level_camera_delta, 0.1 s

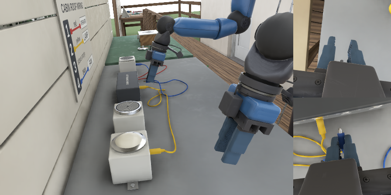R -8 318 923, -34 94 -3, -8 0 100, 11. L 133 285 362, -34 94 -3, -9 0 100, 26. Base. Camera 383, -3 40 92, 100 8 0

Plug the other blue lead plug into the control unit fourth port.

R497502515500500500489 B500500500
